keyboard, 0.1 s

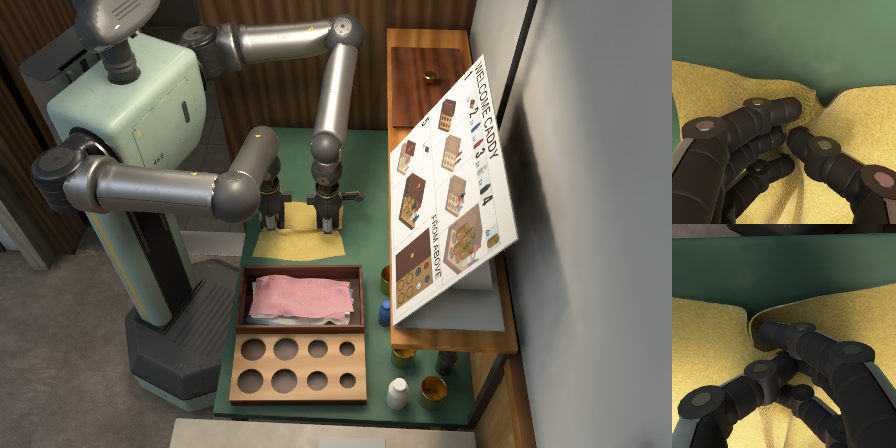R -175 1245 987, 0 100 1, -1 -1 100, 0, tips 0 0 140, 23 -6 143, 0 10 148, -23 -8 143. L -25 1248 987, 0 100 6, 1 6 -100, 0, tips 0 11 142, 23 2 143, 0 -6 146, -23 2 144. Base. Camera 2065, 0 78 62, 100 0 0

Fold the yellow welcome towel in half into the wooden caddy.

R> r1 L> r1
